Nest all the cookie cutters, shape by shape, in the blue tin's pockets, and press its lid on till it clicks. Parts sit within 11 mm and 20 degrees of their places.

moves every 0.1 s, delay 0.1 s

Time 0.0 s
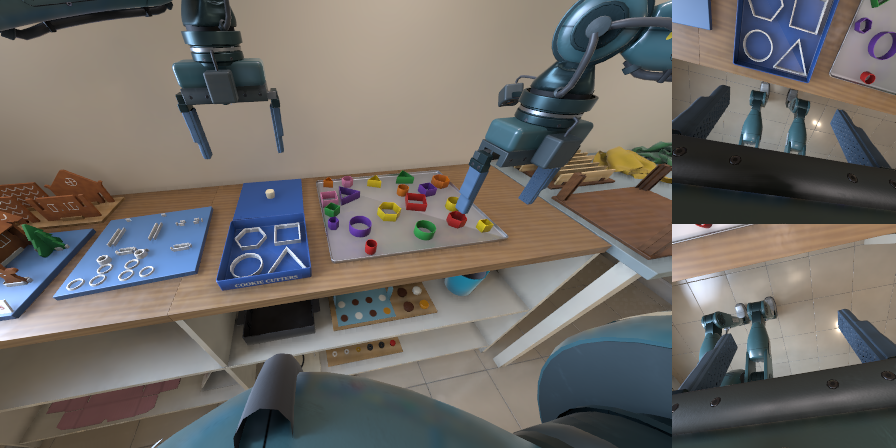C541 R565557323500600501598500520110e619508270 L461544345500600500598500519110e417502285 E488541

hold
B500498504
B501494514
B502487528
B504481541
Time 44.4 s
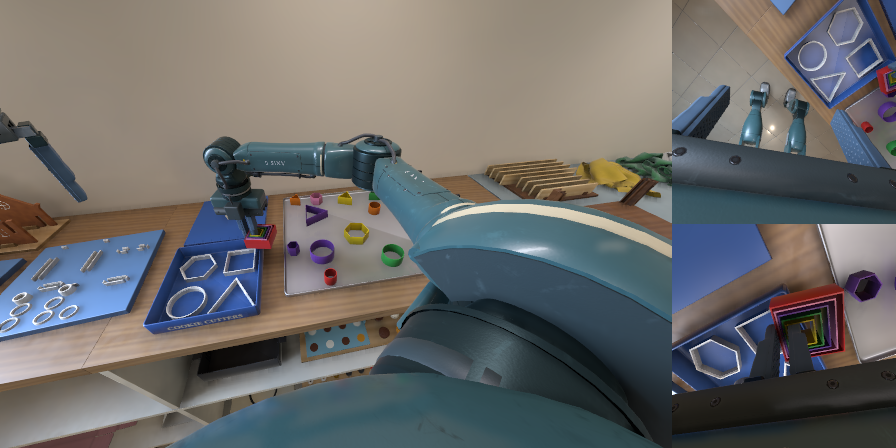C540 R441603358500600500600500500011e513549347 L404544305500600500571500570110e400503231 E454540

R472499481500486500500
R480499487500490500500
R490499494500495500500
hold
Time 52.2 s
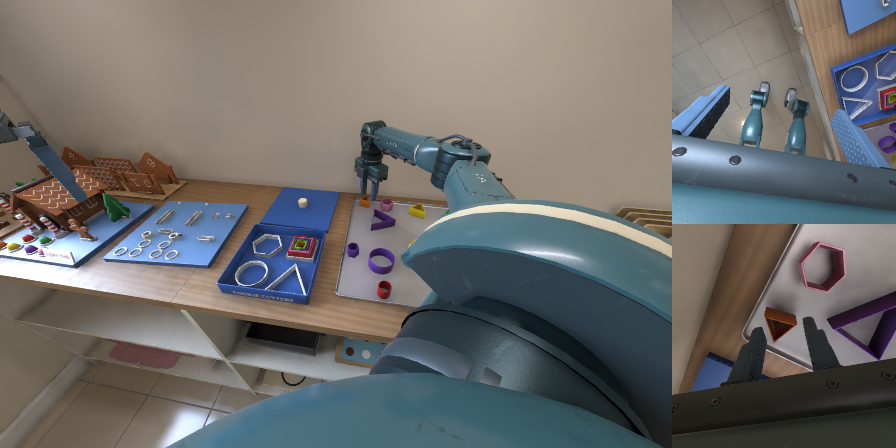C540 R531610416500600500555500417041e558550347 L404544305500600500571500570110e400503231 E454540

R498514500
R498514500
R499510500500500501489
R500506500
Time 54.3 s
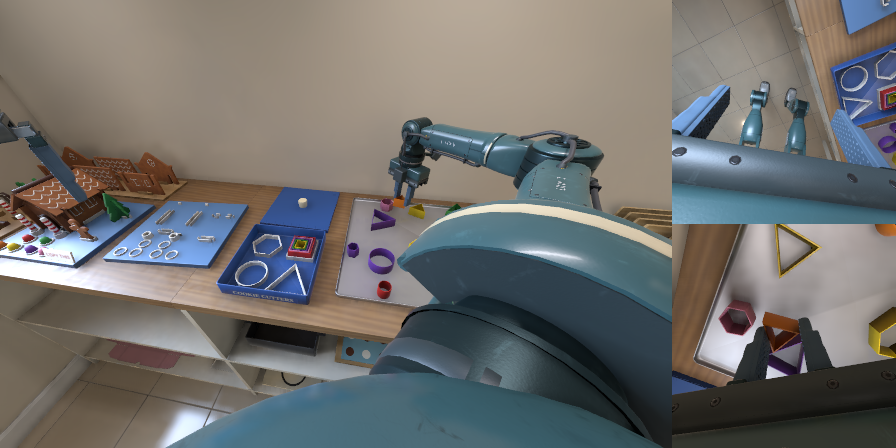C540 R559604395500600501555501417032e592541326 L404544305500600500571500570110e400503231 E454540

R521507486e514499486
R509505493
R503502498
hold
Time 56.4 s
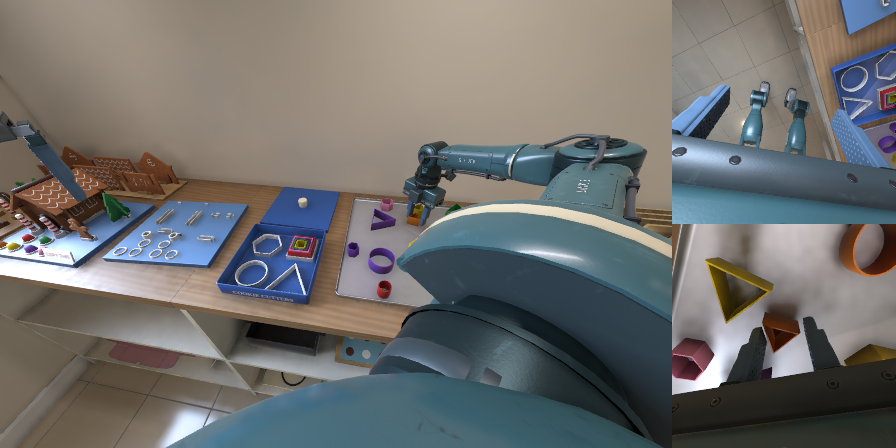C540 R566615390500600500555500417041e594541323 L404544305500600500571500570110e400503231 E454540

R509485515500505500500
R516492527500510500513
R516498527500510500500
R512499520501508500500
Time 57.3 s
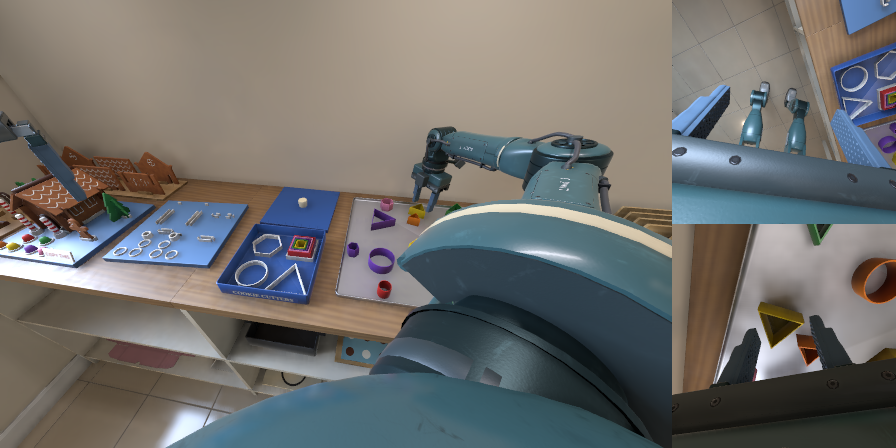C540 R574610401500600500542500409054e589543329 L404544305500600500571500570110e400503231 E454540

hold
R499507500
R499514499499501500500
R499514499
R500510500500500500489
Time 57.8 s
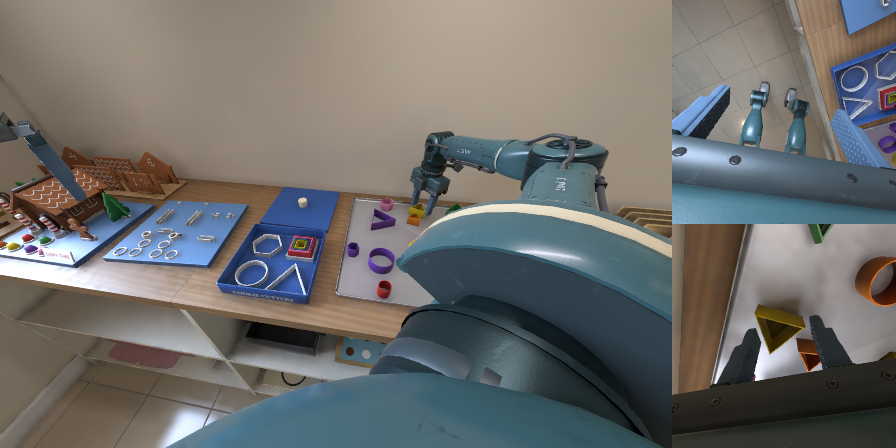C540 R573615401500600499542500409054e588544330 L404544305500600500571500570110e400503231 E454540

R500505500
R500502500
hold
hold
R500486500500500500496
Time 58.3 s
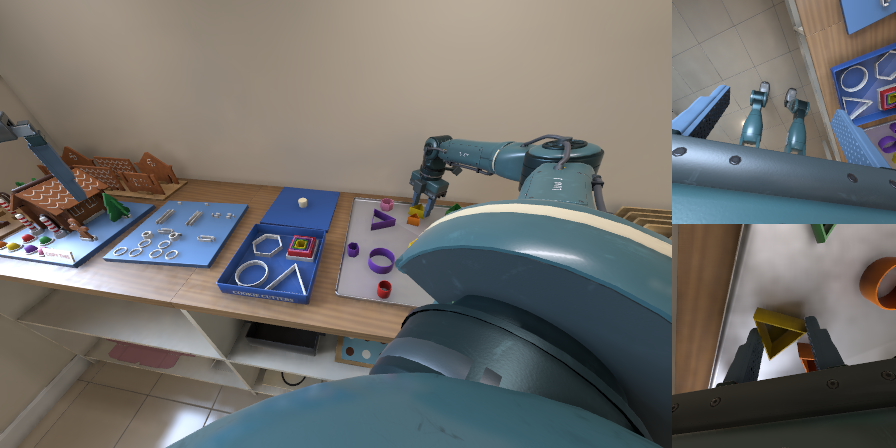C540 R573615401500600499542499409046e588544330 L404544305500600500571500570110e400503231 E454540

R499473500
R498475497500499500500
R496487492500497500500
R491495483500494500500
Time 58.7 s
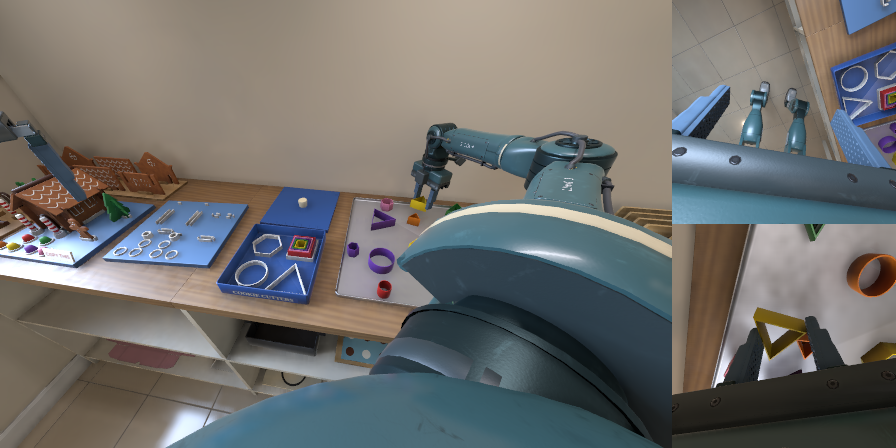C540 R572607399500600500544500410046e591542328 L404544305500600500571500570110e400503231 E454540

R486499475500491500500
R487500476500491500500
R491500483499494500500
R495501491499497500500
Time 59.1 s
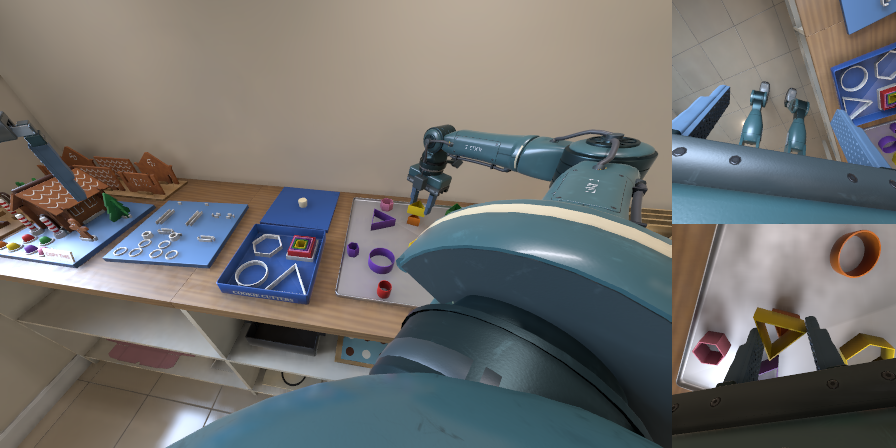C540 R567606390501600500554500416046e595540322 L404544305500600500571500570110e400503231 E454540

hold
hold
hold
R500502500
R500506499
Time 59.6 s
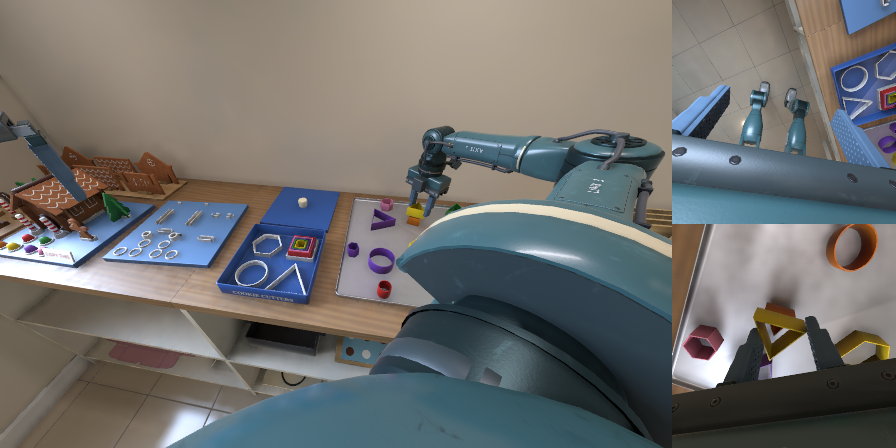C540 R567607390500600500555500416046e596540322 L404544305500600500571500570110e400503231 E454540

R501513499
R500520500
R500520500
R500515500
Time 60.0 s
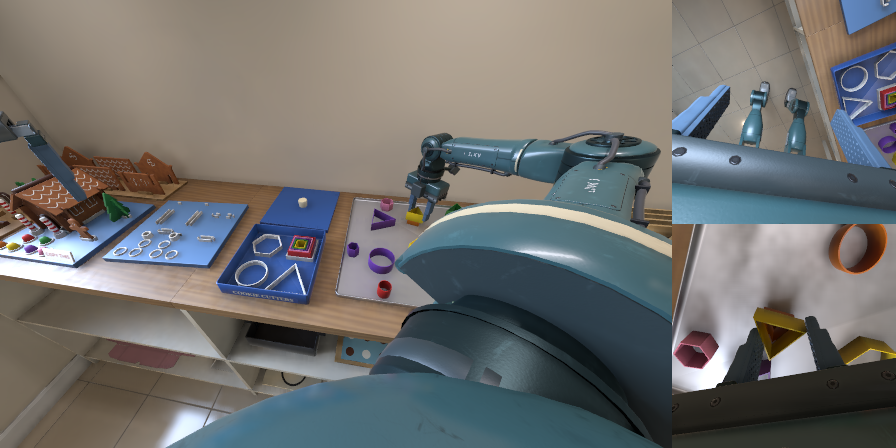C540 R567613389500600500555499416046e595540323 L404544305500600500571500570110e400503231 E454540

R500508500
hold
hold
hold
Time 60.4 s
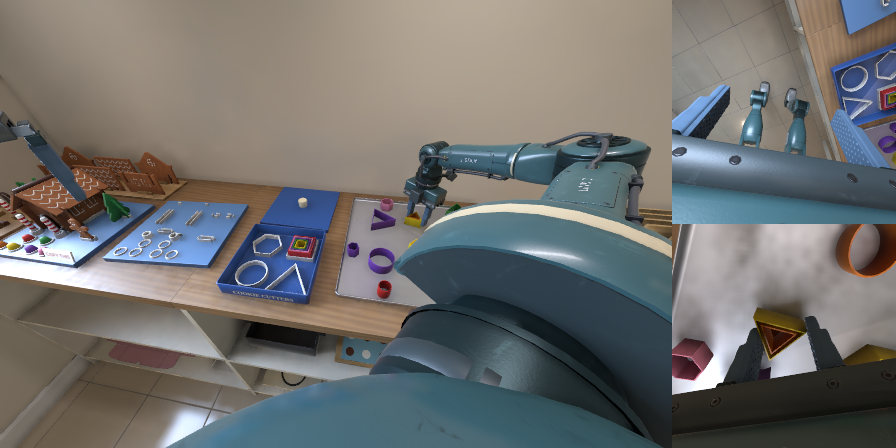C540 R567616390500600500555500416046e594541324 L404544305500600501571500570110e400503231 E454540

R500502500500499501510
R500502500500499501509
R501501500500500500500
hold
R501494500
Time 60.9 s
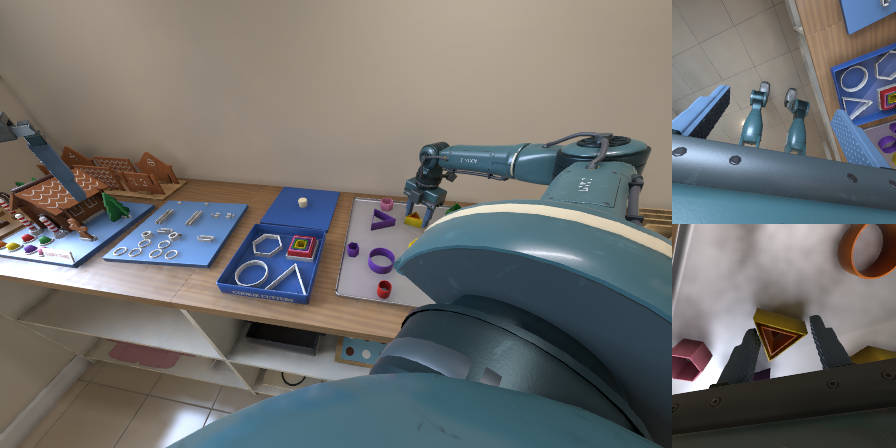C540 R567616390500600500555500417055e594541323 L404544305500600500571500570110e400503231 E454540

R502484500e504501496
R513478503500499500500e506500494
R532482508500498500500e506500494
R546489511500497500513
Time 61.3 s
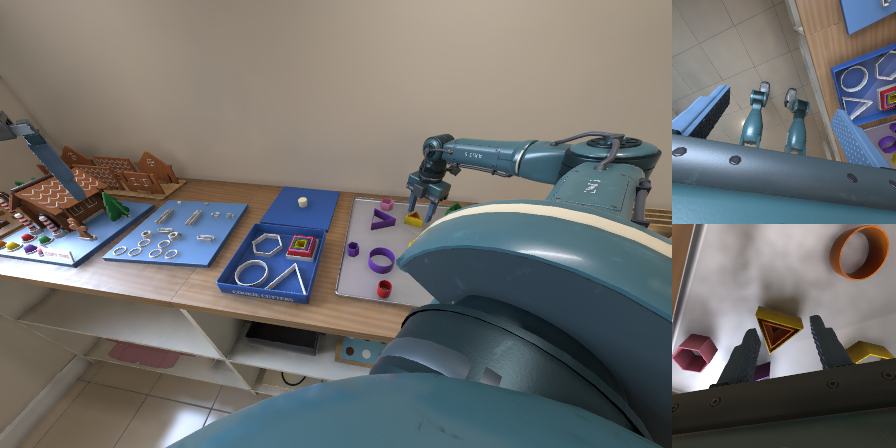C540 R571610390500600500556500417055e597541321 L404544305500600501571500570110e400502231 E454540

R551496512500496500500
R550500513500496500500
R550503513500496499500
R543505510500497499500
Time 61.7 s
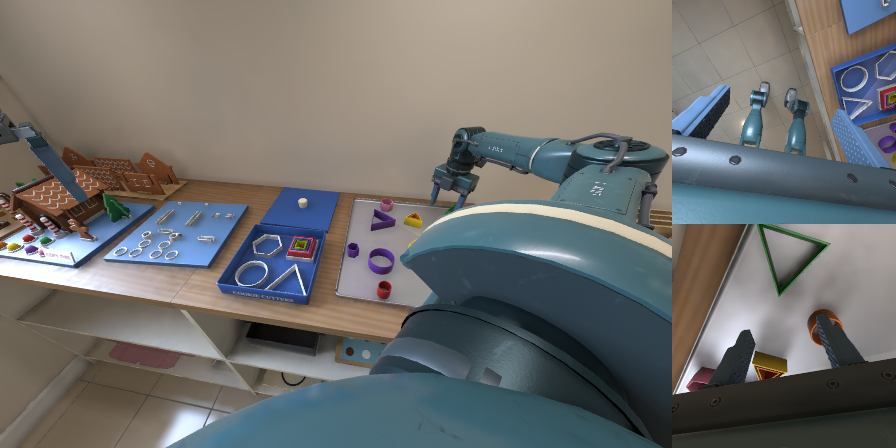C540 R593608395499600500561500421068e595541322 L404544305500600500571500570110e400503231 E454540

R533506507500498499500
R519505505
R508503503501499500500
hold
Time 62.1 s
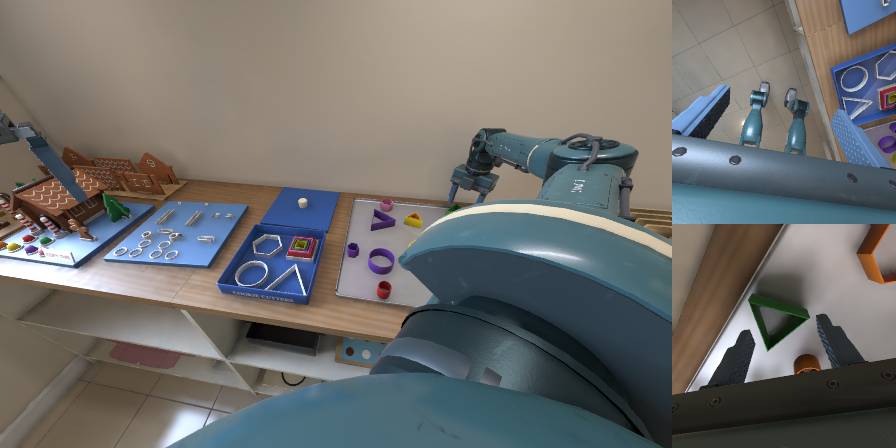C540 R606611398500600500563500423068e593542325 L404544305500600500571500570110e400503231 E454540

hold
hold
hold
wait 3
R499508500
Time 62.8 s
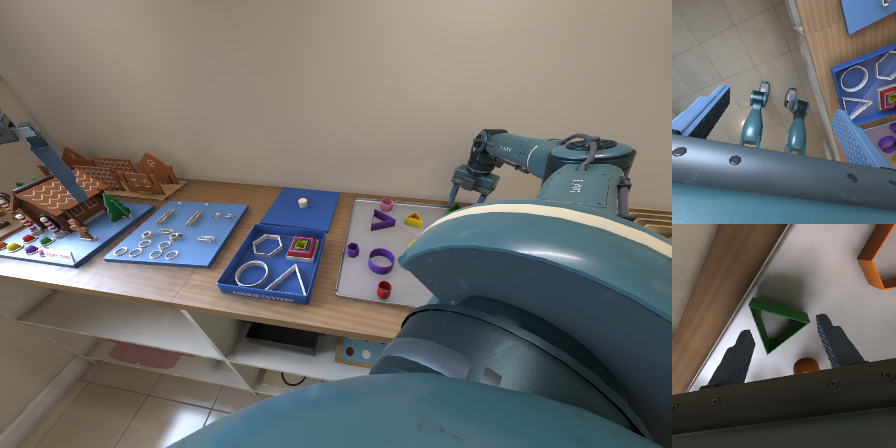C540 R606611398500600500563500423068e593542325 L404544305500600500571500570110e400503231 E454540

R498514500499501500500
R498514500
R499510500500500500489
R500505499
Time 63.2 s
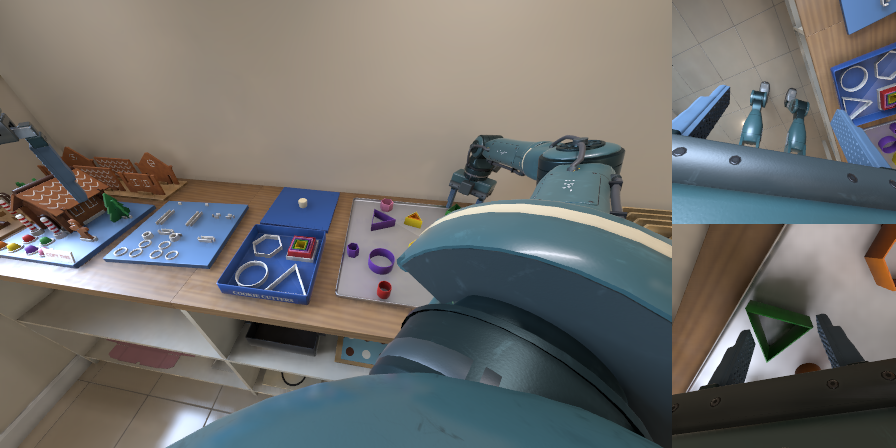C540 R605616398500600499563500422068e592543327 L404544305500600500571500570110e400503231 E454540

R500502499
R500501500
hold
hold
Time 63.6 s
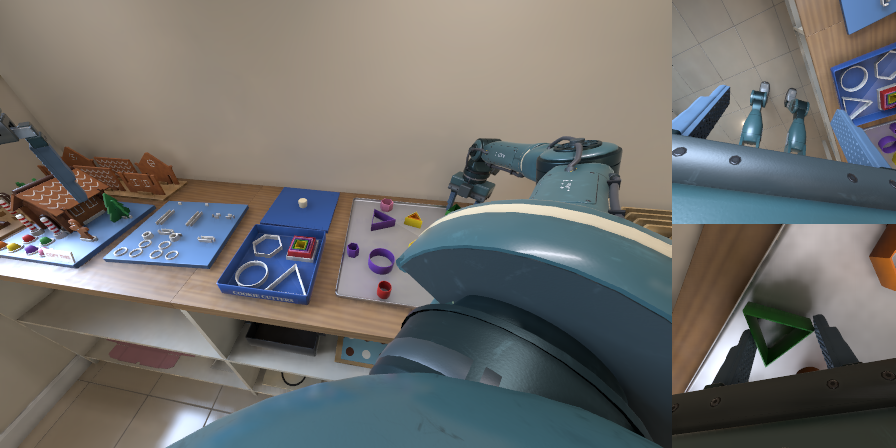C540 R605617398500600500563500422059e592543327 L404544305500600500571500570110e400503231 E454540

hold
R500500500500500500496
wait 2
R501491500
R499481500
R490475498500501500500
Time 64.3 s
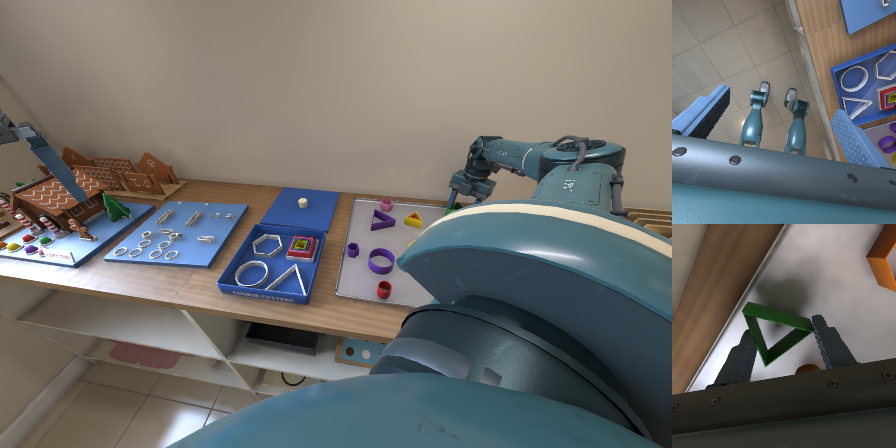C540 R605613398500600500563500422059e593542325 L404544305500600500571500570110e400503231 E454540

R479473496
R468481492500502500500
R459491490500503500500e509499489
R455498489500504500500
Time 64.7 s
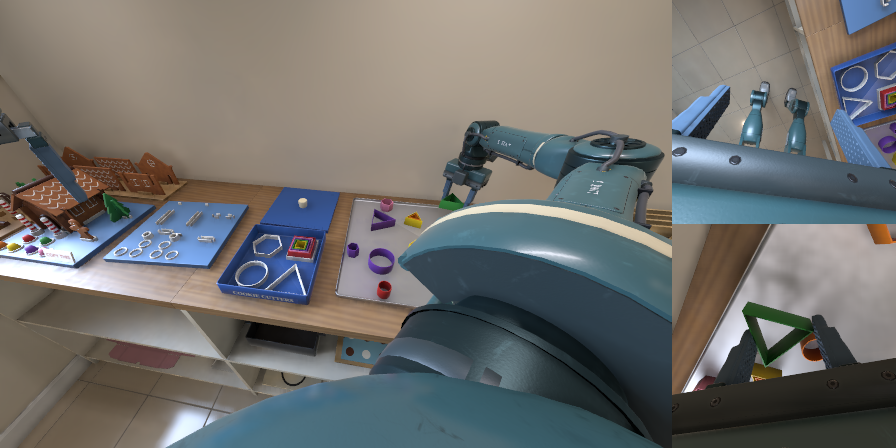C540 R592604395500600500560500420059e597541321 L404544305500600500571500570110e400503231 E454540

R456501489500504500500
R457504489499503501500
R459506490499503501500
R468507492
